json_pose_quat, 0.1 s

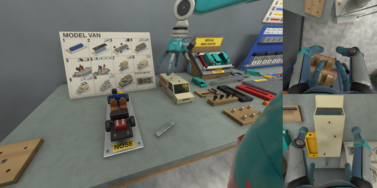R 388 -465 115, 0 0 -100, 94 33 0, 126, tips 0 -73 123, 73 0 123, 0 73 123, -73 0 123. L 353 279 240, 0 0 -100, -78 -62 0, 44, tips 0 29 123, 29 0 123, 0 -28 123, -29 0 123. Base. Head -41 32. Camera 144 -58 252, 64 -55 -53, -65 -76 0
{"right": {"position": [0.388, -0.465, 0.115], "rotation": [0.000, -0.580, -0.815, -0.002], "gripper": 0.126, "thumb": [0.000, -0.073, 0.123], "index": [0.073, 0.000, 0.123], "middle": [0.000, 0.073, 0.123], "ring": [-0.073, 0.000, 0.123]}, "left": {"position": [0.353, 0.279, 0.240], "rotation": [0.002, -0.901, 0.434, -0.001], "gripper": 0.044, "thumb": [0.000, 0.029, 0.123], "index": [0.029, 0.000, 0.123], "middle": [0.000, -0.028, 0.123], "ring": [-0.029, 0.000, 0.123]}, "base": [0.000, 0.000, 0.000], "head": [-0.707, 0.557]}

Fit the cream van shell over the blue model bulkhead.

{"right": {"position": [0.388, -0.466, 0.110], "rotation": [-0.001, -0.580, -0.814, -0.001], "index": [0.072, 0.000, 0.123], "middle": [0.000, 0.072, 0.123], "ring": [-0.072, 0.000, 0.123]}, "left": {"middle": [0.000, -0.029, 0.124]}}
